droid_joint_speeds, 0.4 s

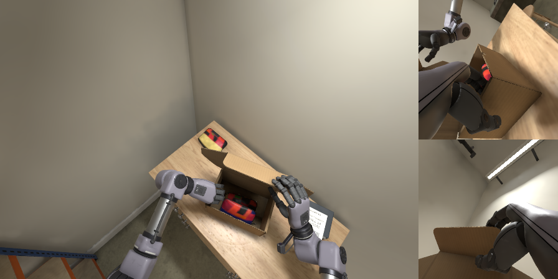R joints 0 11 85 145 -59 -114, 494 -97 1135, 63 77 -8, 13 -1 99, 44, tips 15 17 124, 23 76 125, 5 76 125, -13 76 122, -34 77 110. L joints 2 -4 94 46 -80 -108, 455 98 942, 43 -21 -88, 15 98 -15, 44, tips 15 -17 125, 23 -76 126, 5 -77 125, -13 -77 122, -34 -77 110. Torso joints 746. Base. Camera 224 24 1765, 49 18 -85, 35 -94 0

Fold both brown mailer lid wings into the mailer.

[-0.30, 0.42, 0.25, 0.44, 0.09, 0.01, 0.54, 0.000, 0.000, 0.000, 0.000, 0.000, 0.000, 0.000, 0.000, 0.000, 0.000, 0.000, 0.000, 0.000, 0.000, 0.000, -0.01, -0.02, 0.27, -0.04, -0.20, 0.17, 0.54, 0.000, 0.000, 0.000, 0.000, 0.000, 0.000, 0.000, 0.000, 0.000, 0.000, 0.000, 0.000, 0.000, 0.000, 0.000, 0.000, 0.000, 0.000, 0.000]
